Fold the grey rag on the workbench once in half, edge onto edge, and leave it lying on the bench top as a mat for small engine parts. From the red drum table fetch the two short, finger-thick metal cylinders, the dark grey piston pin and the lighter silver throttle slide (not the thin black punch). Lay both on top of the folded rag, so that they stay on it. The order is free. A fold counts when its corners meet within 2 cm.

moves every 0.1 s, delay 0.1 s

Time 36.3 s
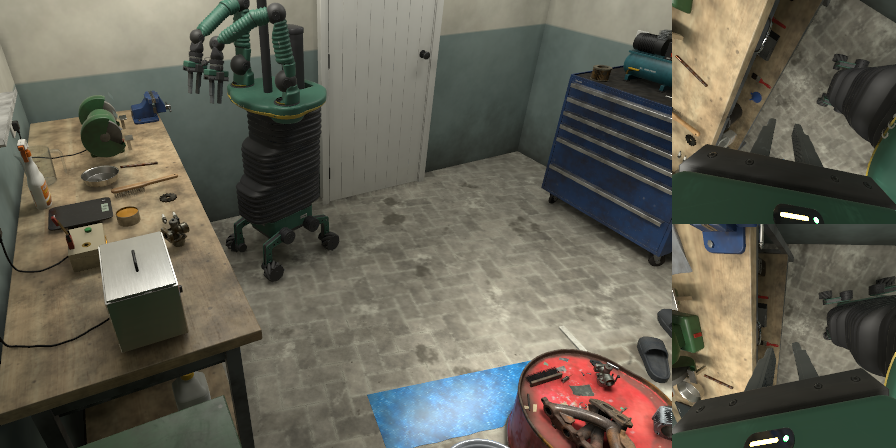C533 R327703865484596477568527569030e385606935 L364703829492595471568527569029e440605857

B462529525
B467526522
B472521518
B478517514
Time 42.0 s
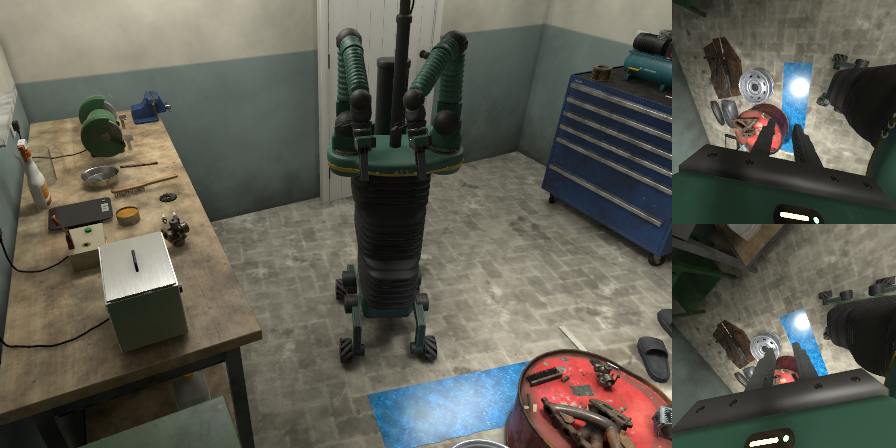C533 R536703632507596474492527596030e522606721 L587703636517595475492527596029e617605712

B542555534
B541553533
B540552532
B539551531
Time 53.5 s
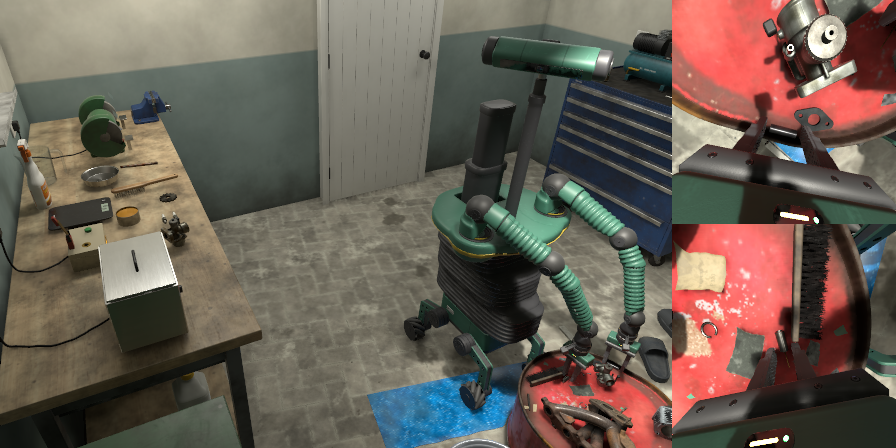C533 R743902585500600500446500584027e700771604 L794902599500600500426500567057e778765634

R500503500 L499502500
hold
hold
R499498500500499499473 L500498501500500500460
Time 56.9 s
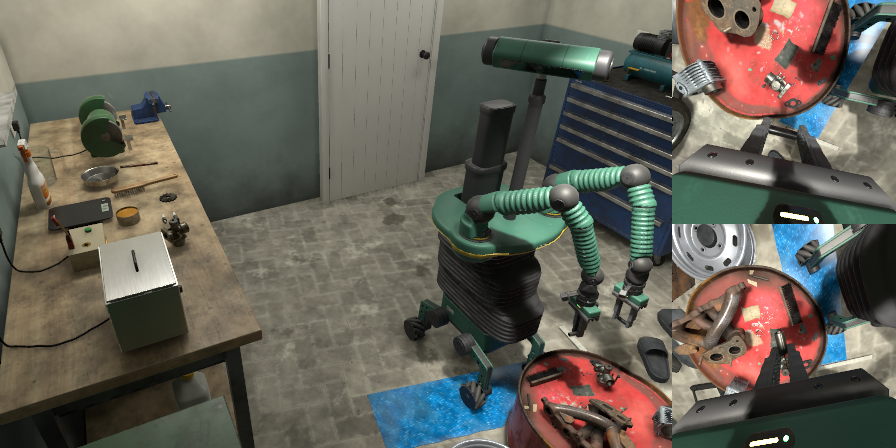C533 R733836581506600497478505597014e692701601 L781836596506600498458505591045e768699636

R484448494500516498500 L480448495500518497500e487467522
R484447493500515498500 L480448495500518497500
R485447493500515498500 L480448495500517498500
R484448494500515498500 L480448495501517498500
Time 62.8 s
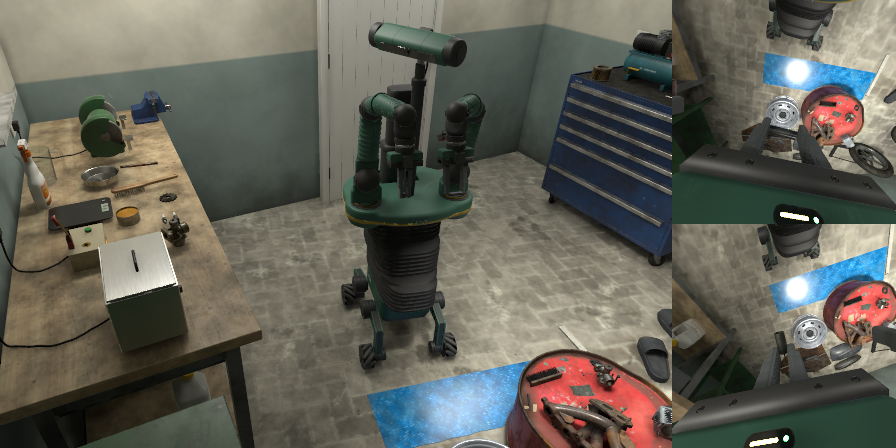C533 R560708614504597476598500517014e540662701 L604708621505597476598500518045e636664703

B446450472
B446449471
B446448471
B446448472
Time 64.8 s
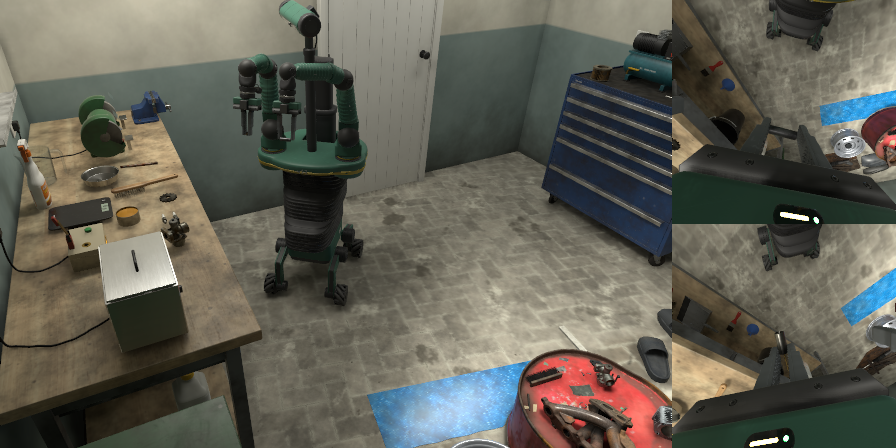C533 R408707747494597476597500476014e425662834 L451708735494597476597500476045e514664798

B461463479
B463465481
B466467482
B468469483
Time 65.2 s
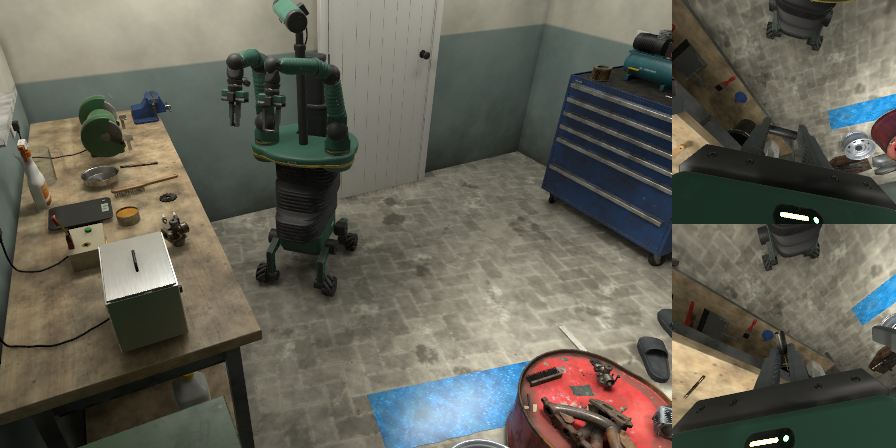C533 R391707771493597476595500470014e413662858 L433708757493597476596500470045e499664816

B471472485
B473474486
B475476487
B478478488
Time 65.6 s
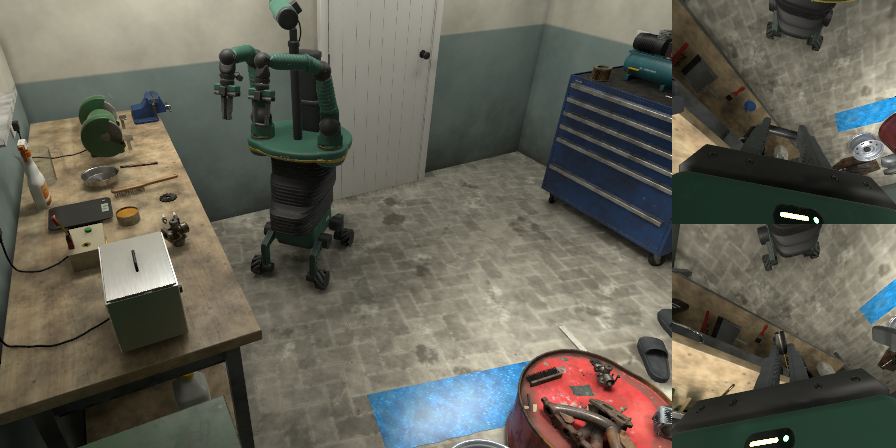C533 R379708790491597477594500465014e404662877 L420708775492597477594500466045e489664831

B481481489
B483484491
B485486492
B488488494
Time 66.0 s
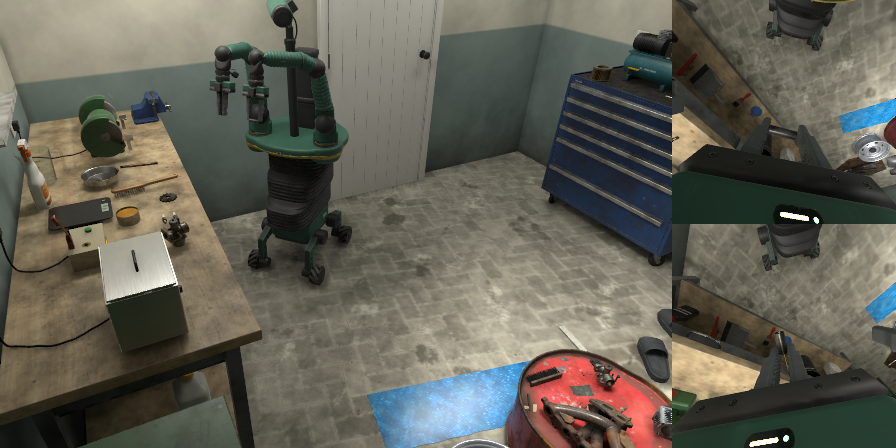C533 R372708802491597477593500463014e399662890 L413708785491597477593500463045e482664841

B491491495
B494494496
B497497498
hold
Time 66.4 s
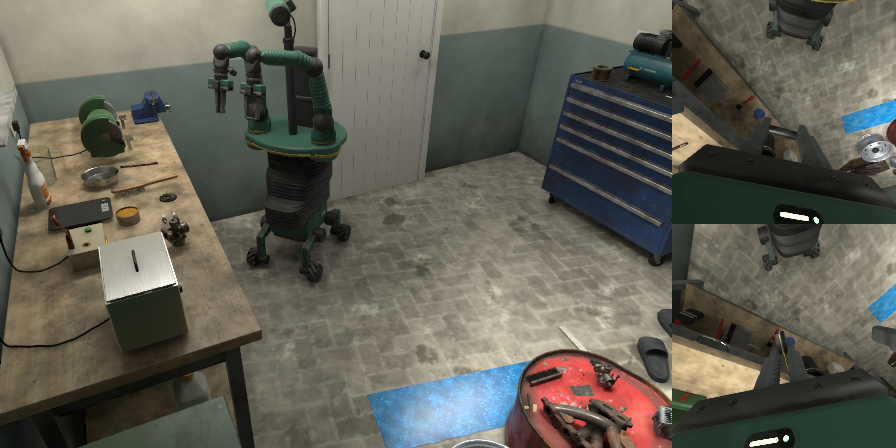C533 R368707810490597477592500461014e397662897 L409708792491597477592500462045e479664846

hold
hold
hold
hold
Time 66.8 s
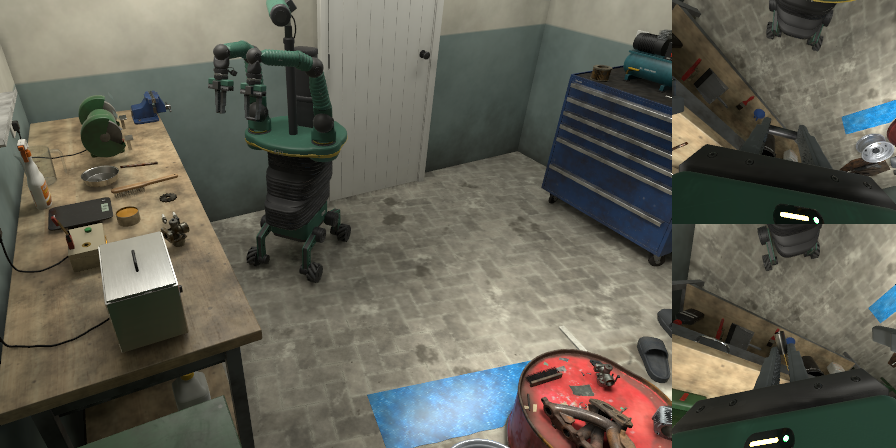C533 R368708809490597477592500461014e397662897 L409708791491597477592500462045e479664847

B501499499
B503495495
B507487488
B512479480
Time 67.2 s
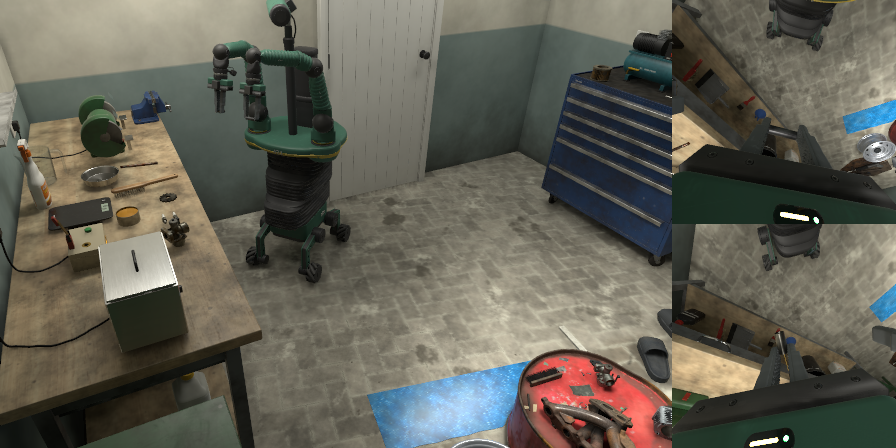C533 R367707810489597477592501460014e396662897 L407708792490597478592500461045e478664846

L495499502 B517472473
B520466466
B523460460
B526454456
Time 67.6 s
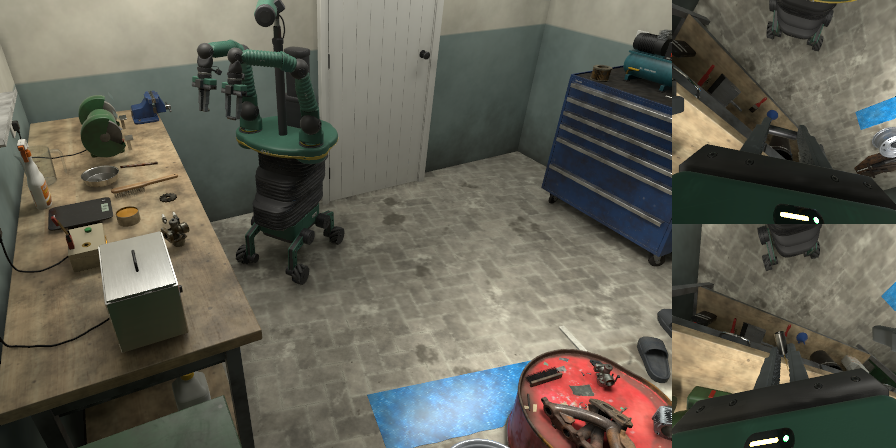C533 R347707814488597478588500453014e383662900 L386708793489597478589500454045e460664842

B529450451
B531446447
B532443444
B533440443
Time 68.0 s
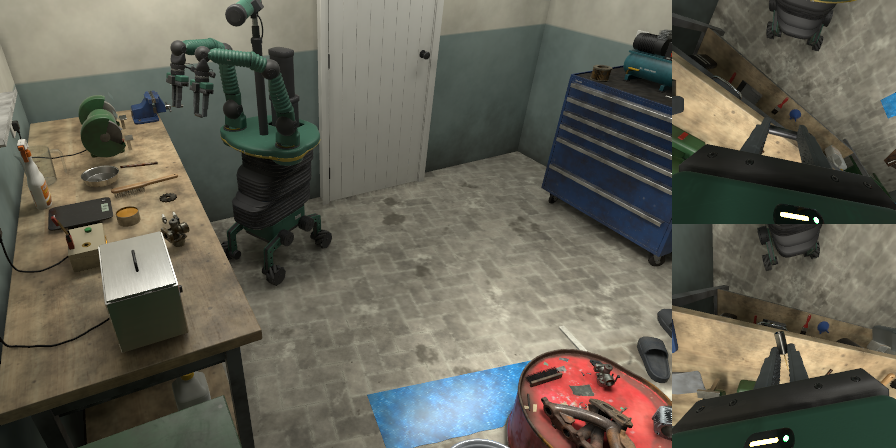C533 R306707831485597481579500439014e359662907 L341708803485597481580500440045e427664839

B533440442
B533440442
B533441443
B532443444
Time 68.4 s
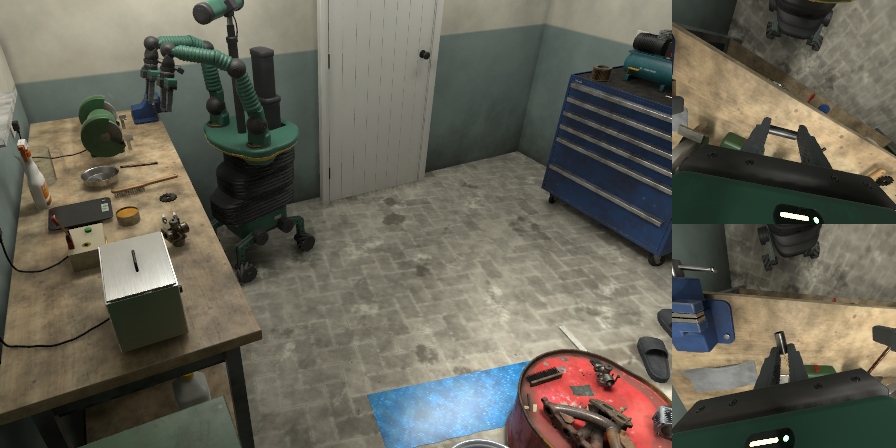C533 R266708855482597483567500426014e332662921 L296708822482597483568500426045e387664842

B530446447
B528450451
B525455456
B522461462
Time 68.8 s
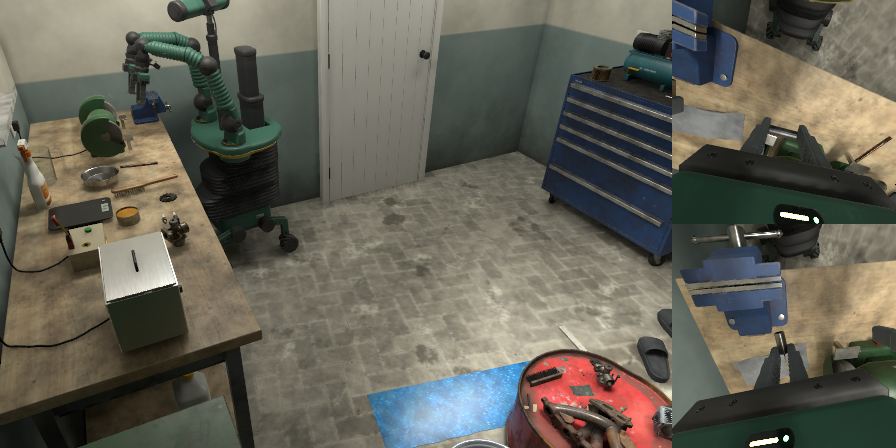C533 R235708883479597486555500416014e311662938 L259708845480597486555499417043e352664850

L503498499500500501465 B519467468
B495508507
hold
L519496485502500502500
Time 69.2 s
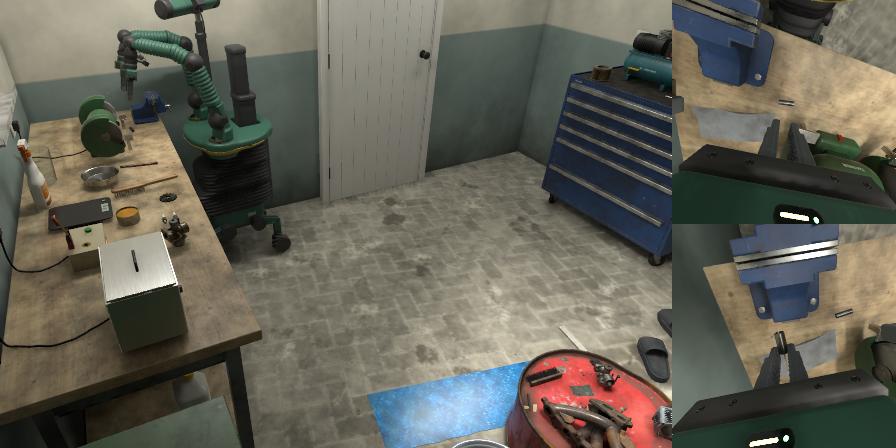C533 R221709897480597486550498413014e302662946 L243708858481597486551498414017e337664856

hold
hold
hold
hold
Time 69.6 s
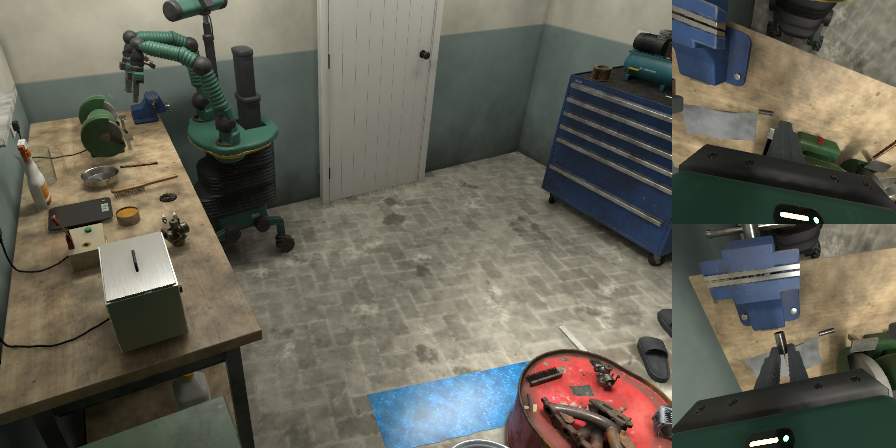C533 R232707886478597488552501415014e305662942 L254708847479597488553501415000e343664853

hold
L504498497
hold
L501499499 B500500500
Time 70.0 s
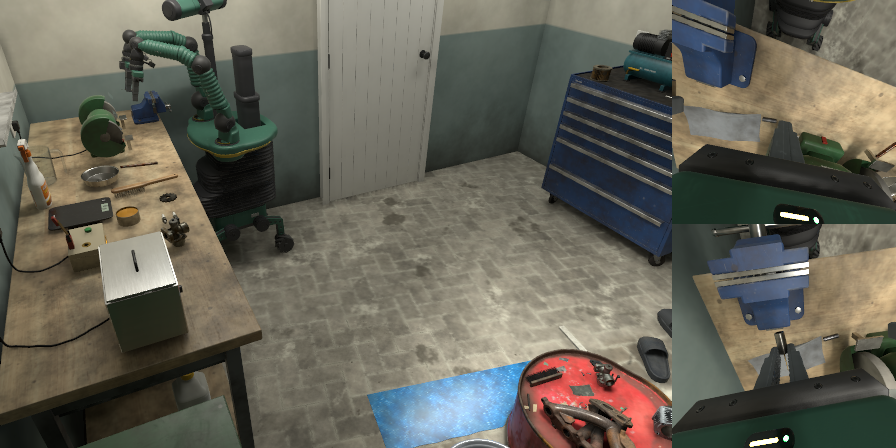C533 R230707889479597487552500415014e305662943 L253708851479597487553500415000e342664854

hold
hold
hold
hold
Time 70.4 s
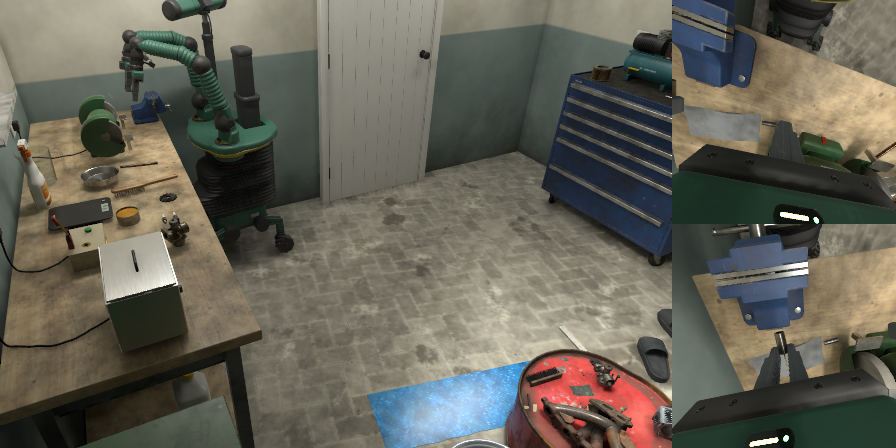C533 R230707889479597487552500415014e305662943 L253708851479597487553500415000e342664854

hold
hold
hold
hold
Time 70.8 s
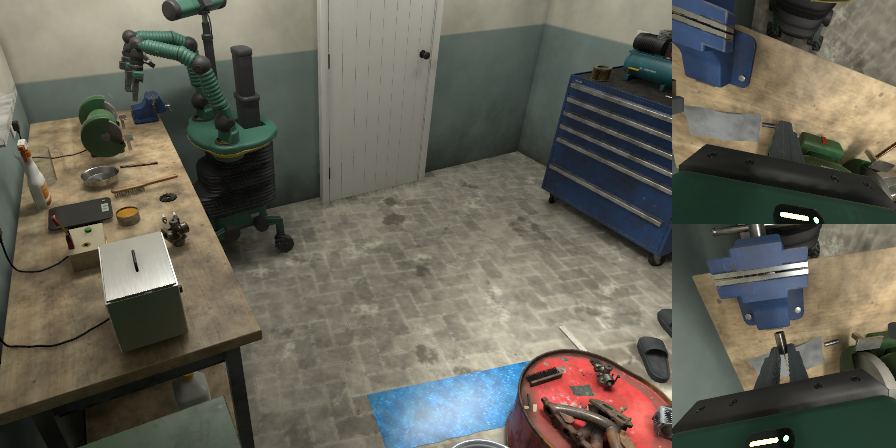C533 R230707889479597487552500415014e305662943 L253708851479597487553500415000e342664854

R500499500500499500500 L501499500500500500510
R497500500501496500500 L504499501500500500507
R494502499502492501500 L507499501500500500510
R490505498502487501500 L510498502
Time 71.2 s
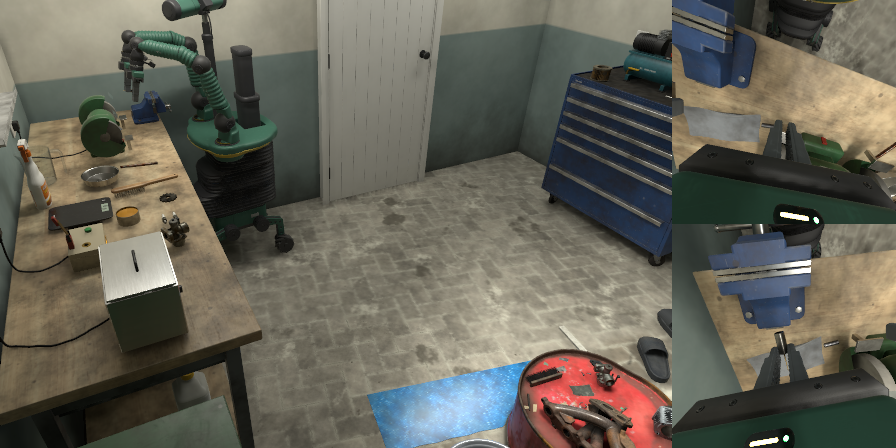C533 R230708888479597487554501416014e304662943 L253708851479597487553500415009e342664855

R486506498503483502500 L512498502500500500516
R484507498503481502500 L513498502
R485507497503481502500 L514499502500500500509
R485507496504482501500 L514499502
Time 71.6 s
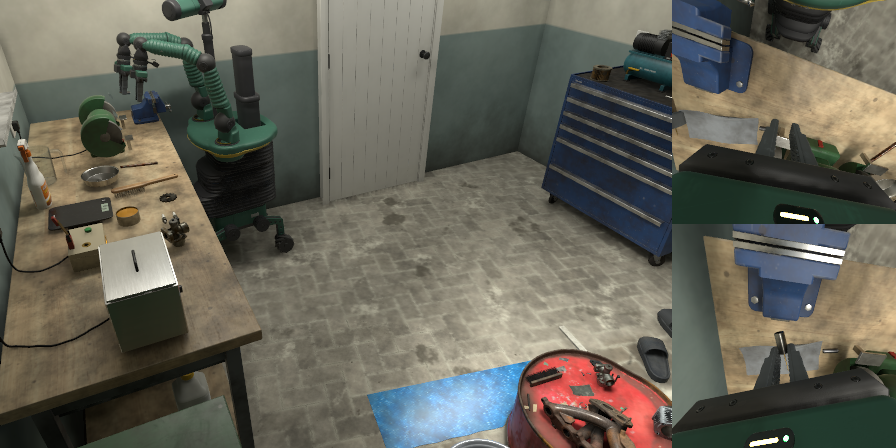C533 R224711888480597487572505431014e300662940 L257708851479597487553500415021e347663858

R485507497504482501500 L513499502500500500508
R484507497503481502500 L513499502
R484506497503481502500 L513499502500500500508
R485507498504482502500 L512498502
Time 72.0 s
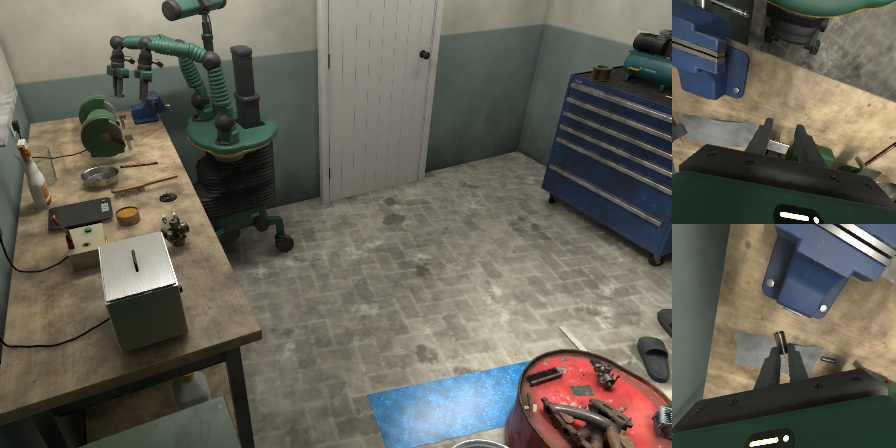C533 R216715886483598487590510457014e293664937 L263708852479597487553500415045e353662864

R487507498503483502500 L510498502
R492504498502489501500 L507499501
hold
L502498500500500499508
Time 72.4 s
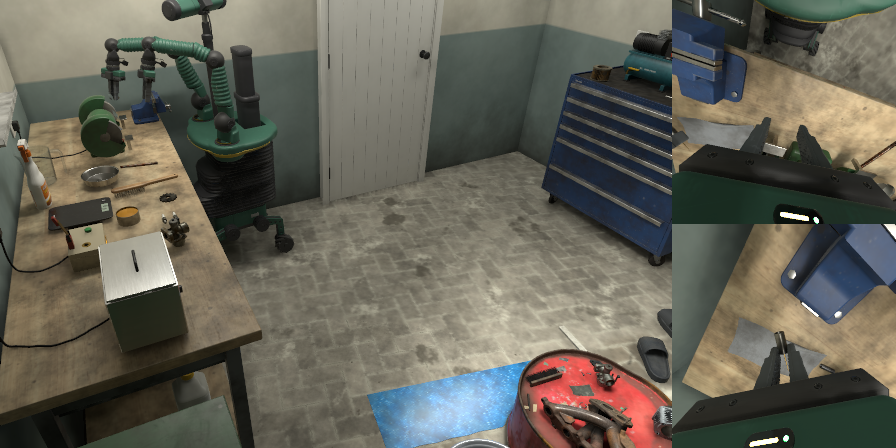C533 R211718885484598487596512476014e287665934 L266708853479597487552500415046e356662868

R498501500501496501500 L503498500e500500494
R491505498502488501500 L506499501500500500503e504500498
R486509497503483501500 L508499501
R483511497503482501500 L508499501
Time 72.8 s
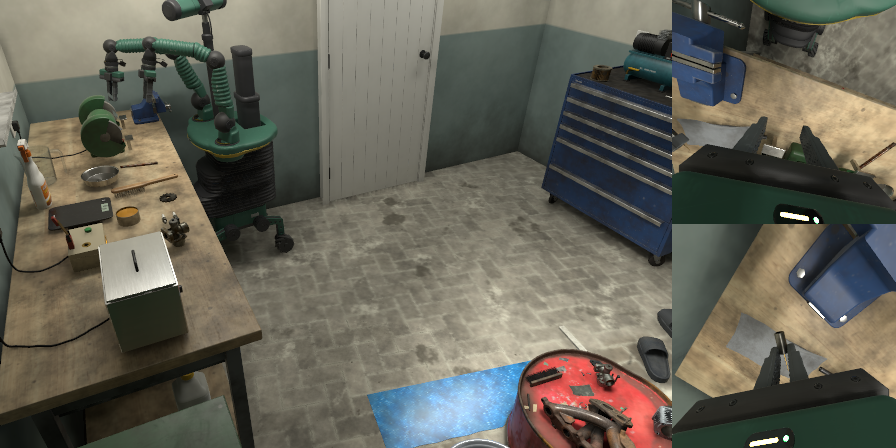C533 R208719884485598488598514488014e285666933 L268708853479597487552500415057e357662867

R482513497503482502500 L508499501
R482515496503481502500 L507499501
R483516496504481502500 L505498501
R483517496504482502500
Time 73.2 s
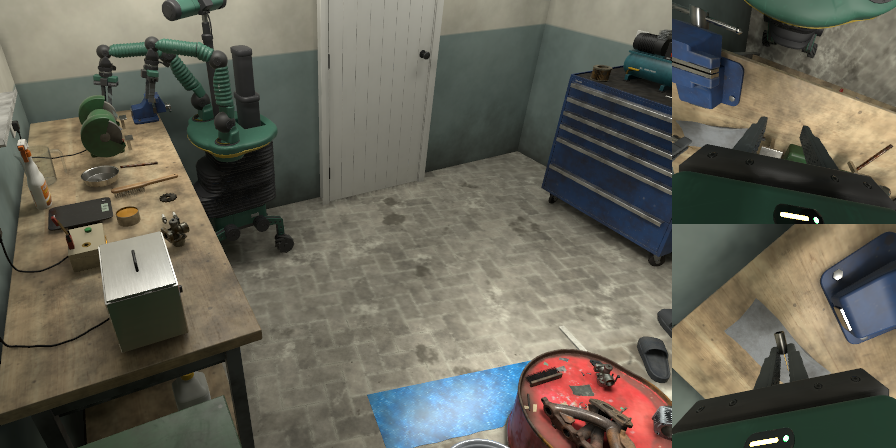C533 R200726883487598489598515516014e277670930 L270708854479597487552500415057e360662869

R483518496503482502500 L502499500
R483517496503482502500
R485515496503482502500
R487515496503482501500
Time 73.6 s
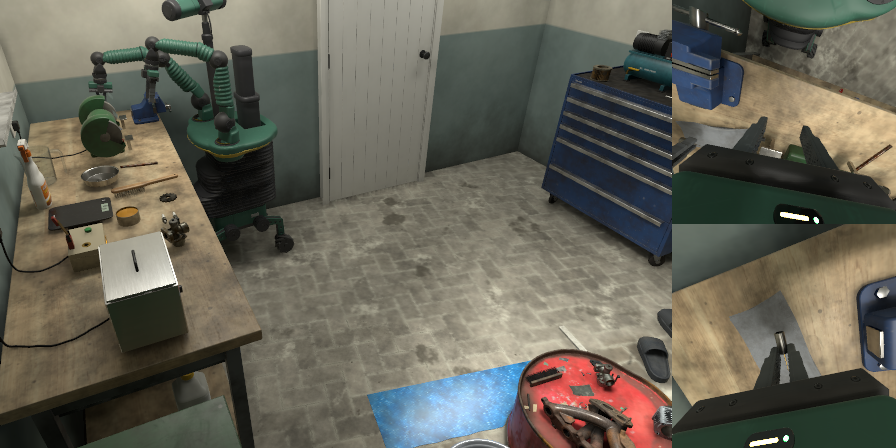C533 R193734881487599491589515542014e270675927 L271708854479597487552500415057e360662870

R488516496503487501500
R488518496
R490518496
R494515497
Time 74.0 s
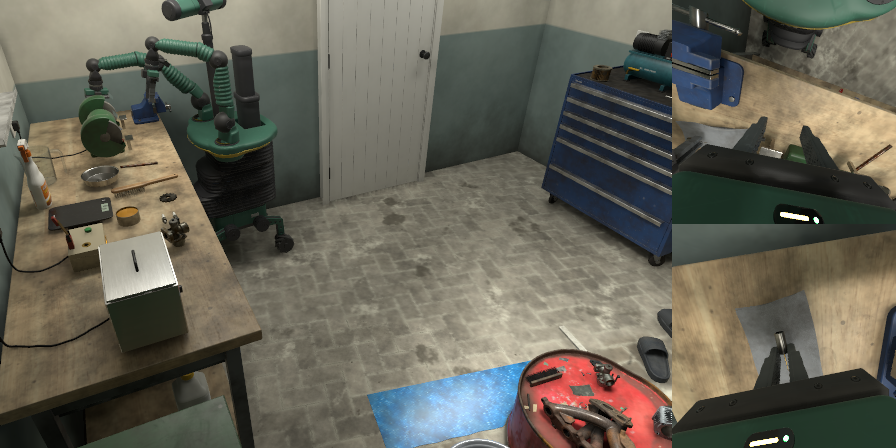C533 R188741880488599492582514556014e263680924 L271708854479597487552500415057e360662870

R498511499
R500507500
R501503500
hold
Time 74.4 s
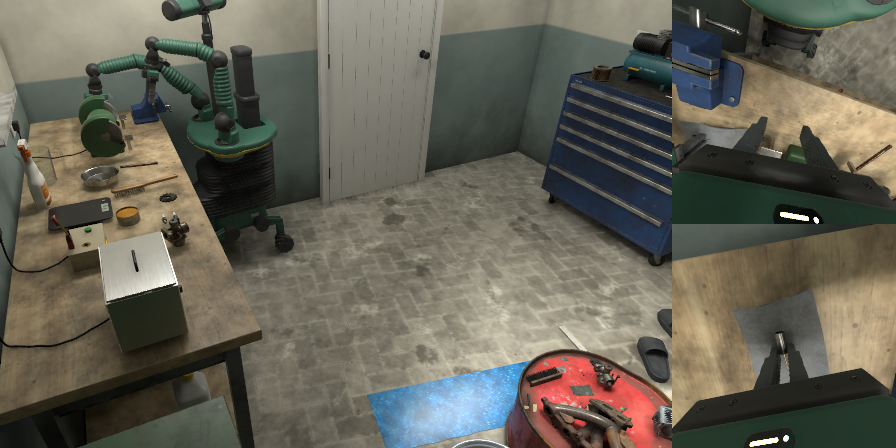C533 R186747879488599492582515555014e262681924 L271708854479597487552500415057e360662870

hold
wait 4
R501498501
hold
hold
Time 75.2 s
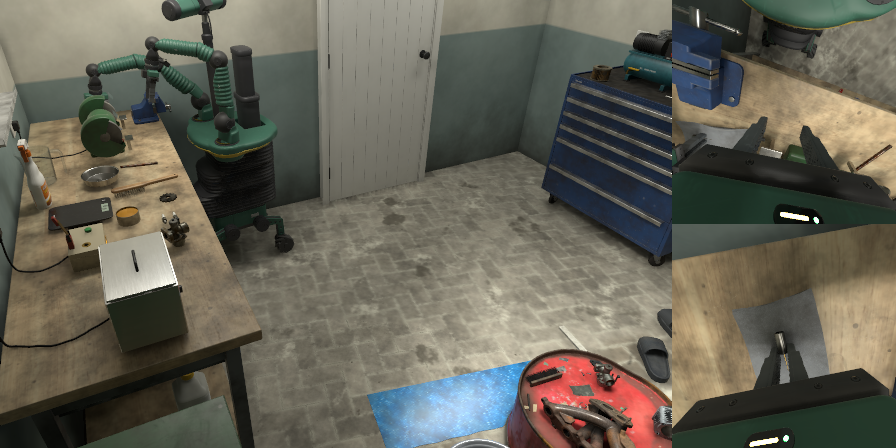C533 R186747879488599492582515555014e262681924 L271708854479597487552500415057e360662870

R502498500500500500513
hold
hold
hold
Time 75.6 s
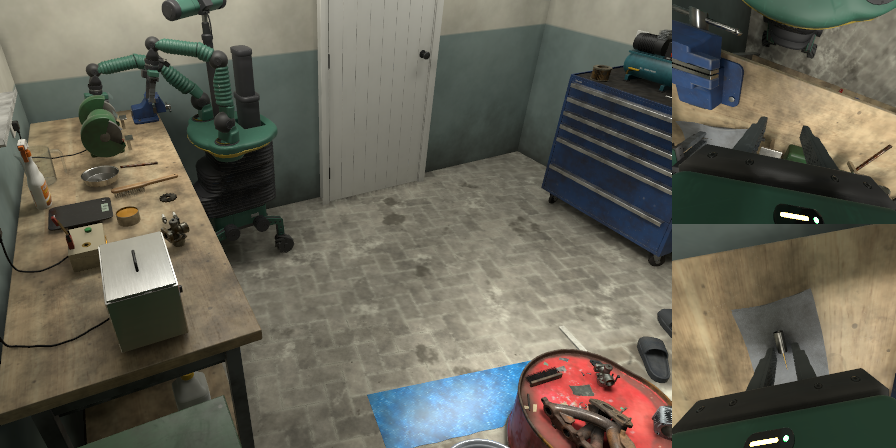C533 R186747879488599492582515555027e262681924 L271708854479597487552500415057e360662870

hold
R501495500
R503490501
R506484500
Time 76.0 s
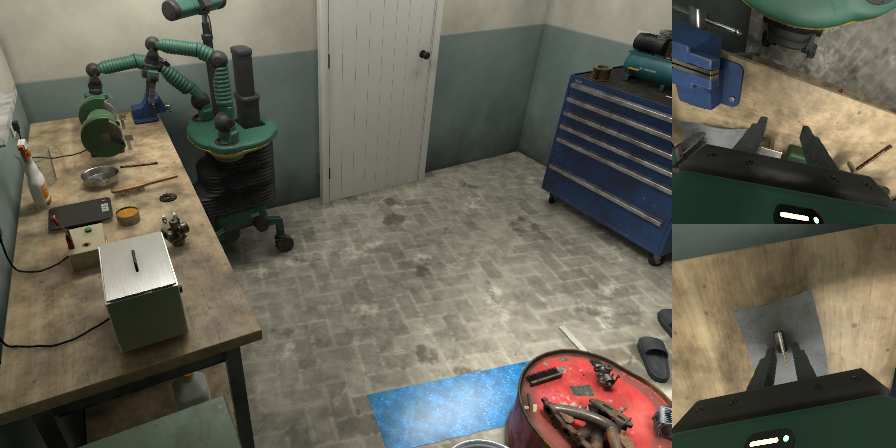C533 R186746879488599492582515555027e262681924 L271708854479597487552500415057e360662870

R508479499
R515480490498499498500
R526486478495499493500
R533493469493499490500
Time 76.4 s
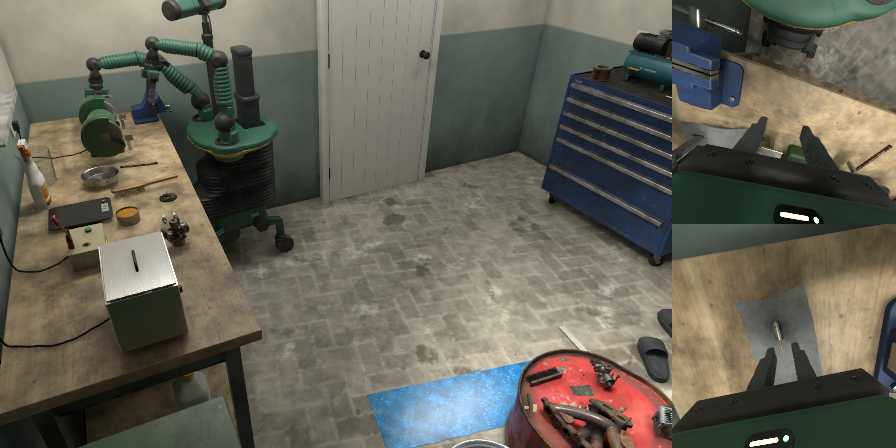C533 R189740878489599491582515556027e264679924 L271708854479597487552500415057e360662870

R534496466493499490500
R535497465493499490500
R535497466493499490503
R535497466493499490500
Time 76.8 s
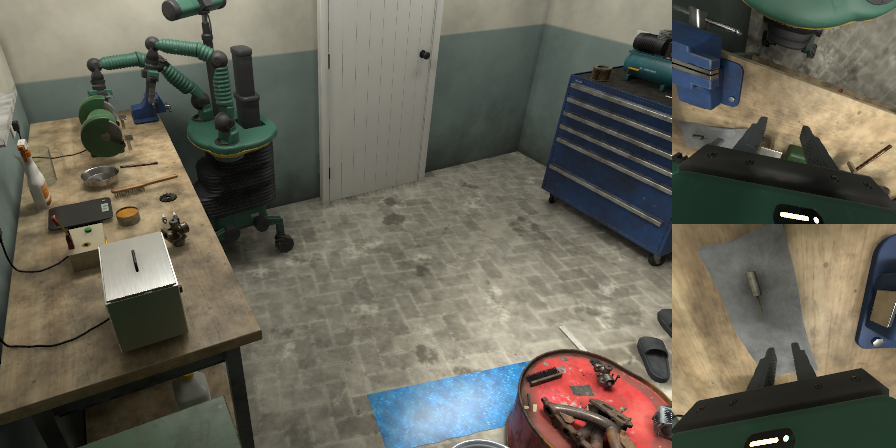C533 R205738862505598480583508556027e264680922 L271708854479597487552500415057e360662870

R535497466493499490500
R531497469494499491500
R524497476495499493500
R515498485496500495500
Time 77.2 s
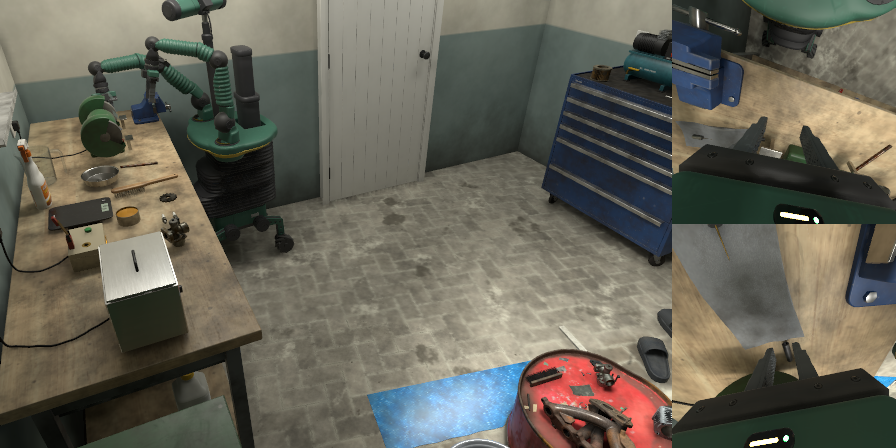C533 R218737848518594471583501556030e265681919 L271708854479597487552500415057e360662870

R507498494
hold
hold
R501500500
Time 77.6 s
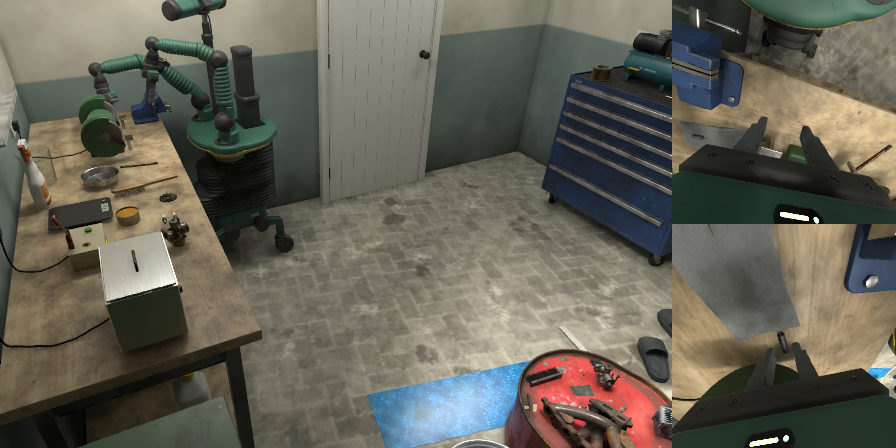C533 R221737846521593469583500556030e265681919 L271708854479597487552500415057e360662870

R502506499
R503513497
R503515497
R502514497
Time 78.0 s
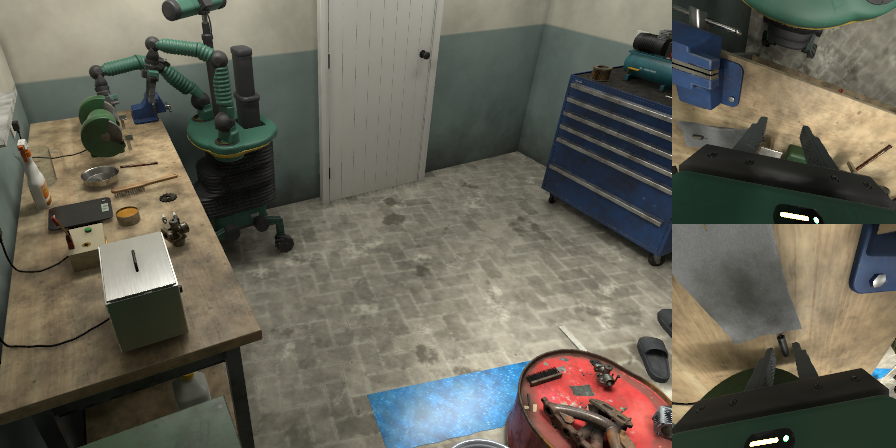C533 R221740845521593469583500556030e265681919 L271708854479597487552500415057e360662870

R501512499
R501509500
R501506501
R501504500
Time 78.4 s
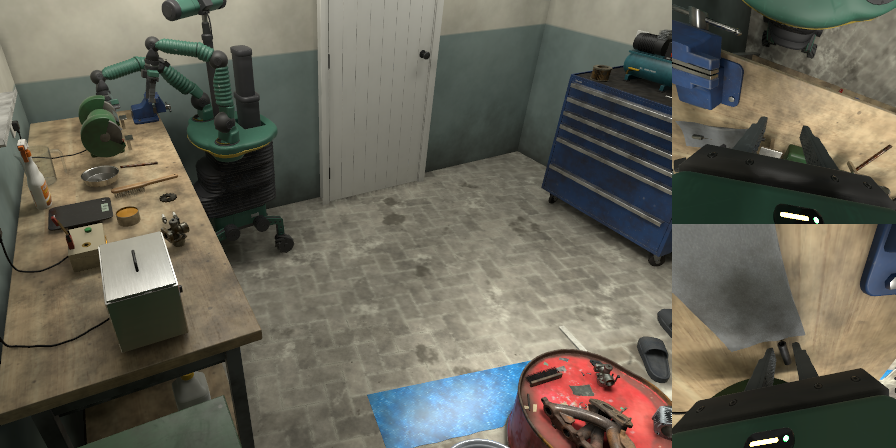C533 R222746844521593469583500556030e264681919 L271708854479597487552500415057e360662870

hold
hold
R501498501501500500470
hold
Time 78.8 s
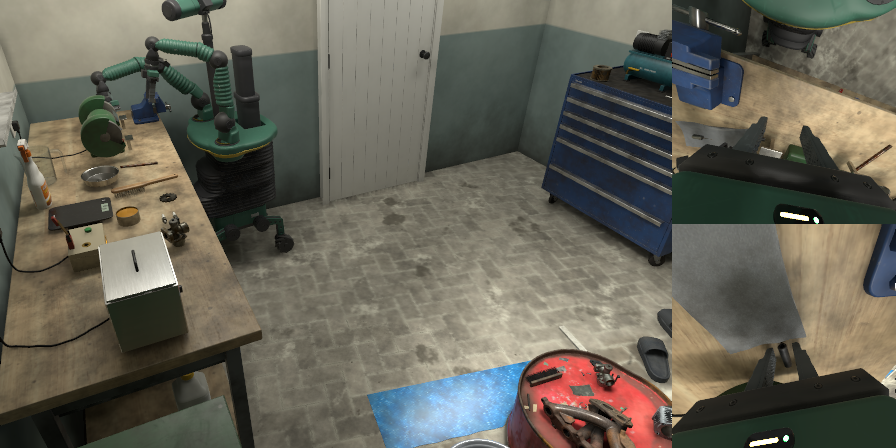C533 R222747844521593469583500556029e264681919 L271708854479597487552500415057e360662870

hold
R501499500
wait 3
R500494502
R499488505
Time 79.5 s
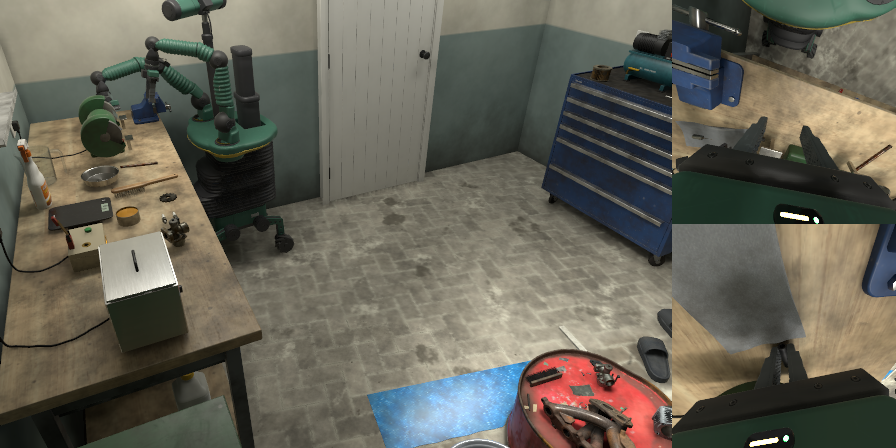C533 R222747844521593470583499556013e264681919 L271708854479597487552500415057e360662870

R495482509499500501500
R489481513499501502500
R479487518498503503500
R470494522498505504500
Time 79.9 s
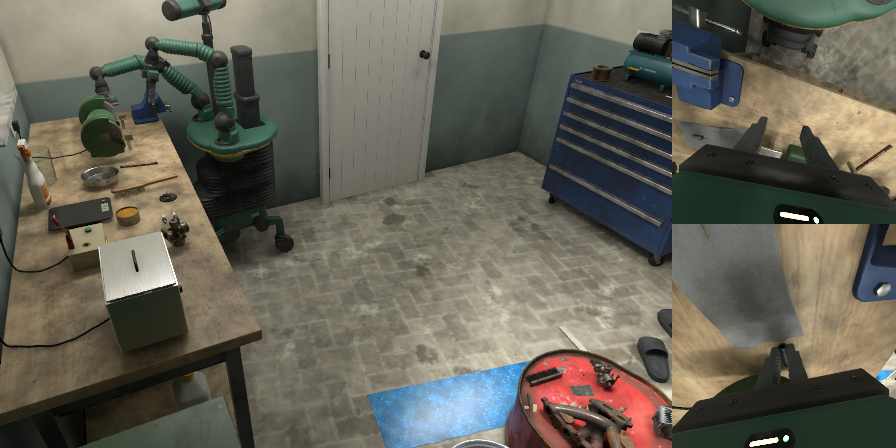C533 R219741848520593469583501556013e264680920 L271708854479597487552500415057e360662870

R465499525497507505500
R465500524497507505500
R472500520497505505500
R479500515498504504500
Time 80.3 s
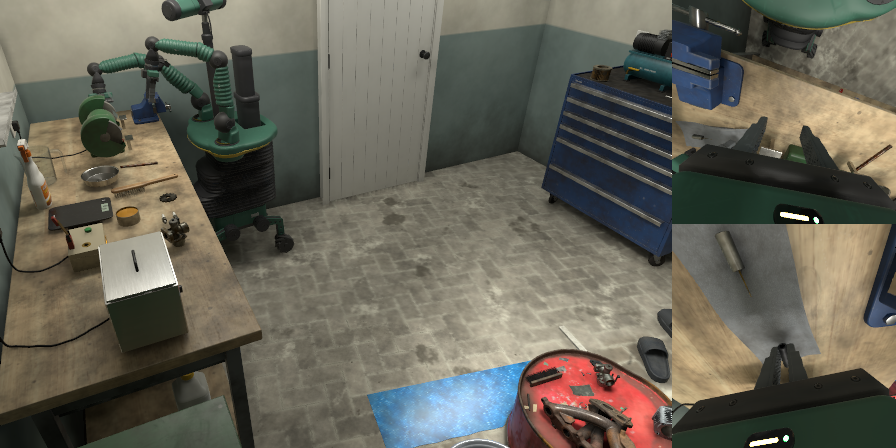C533 R205741857511593464587508548013e262680926 L271708854479597487552500415057e360662870

R489499508
hold
hold
hold
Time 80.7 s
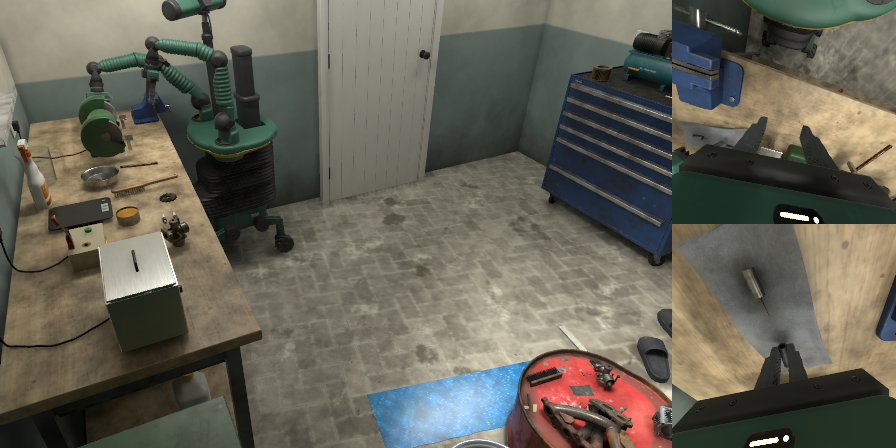C533 R198741861507592462589512545013e261680928 L271708854479597487552500415057e360662870

R502498500
R502499500
R502504500501499498500
R502509500502498495500
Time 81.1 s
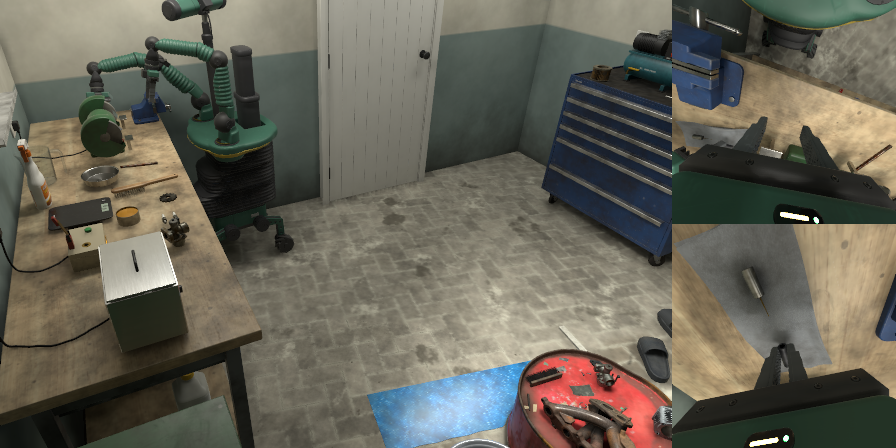C533 R199741861507592462589512545013e261680928 L271708854479597487552500415057e360662870

R502510500502499496500
R502508500501500498500
R502504500
R501501500
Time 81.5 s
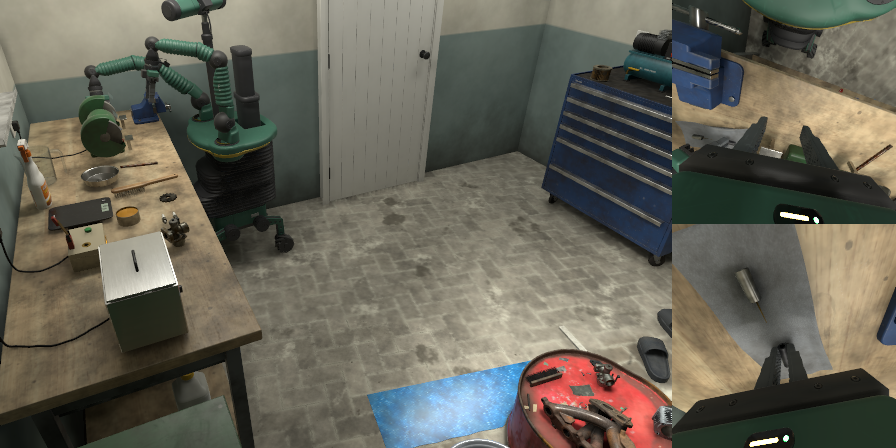C533 R199746861512593464588506546013e258683926 L271708854479597487552500415057e360662870

R501500500
hold
hold
hold
R501498500500500500512
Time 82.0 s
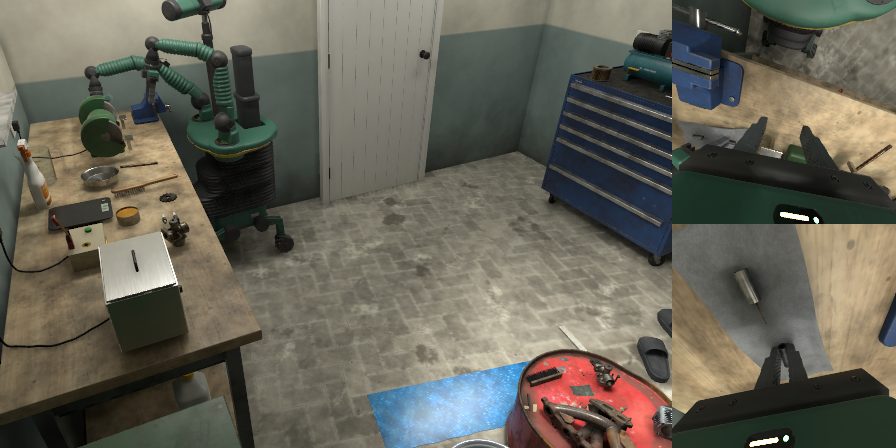C533 R199746861512593464588506546013e258683926 L271708854479597487552500415057e360662870

hold
hold
hold
R502496501
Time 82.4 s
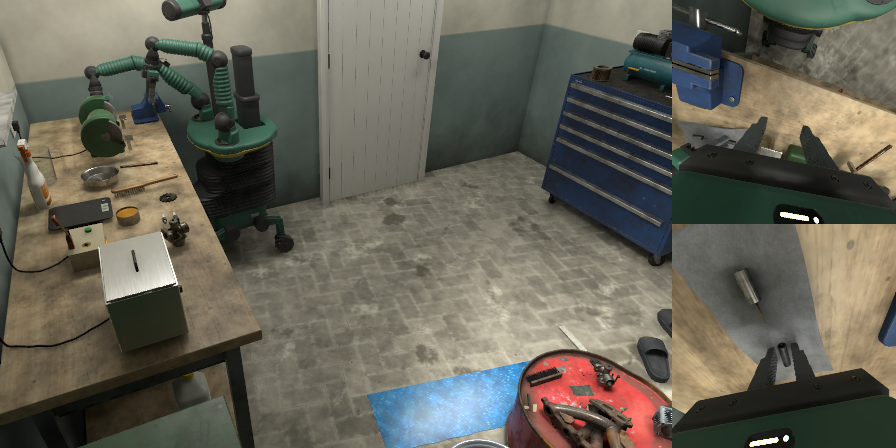C533 R199746861512593464588506546025e258683926 L271708854479597487552500415057e360662870

R503491501
R504484502
R506479503501499500500
R509475507501500501506
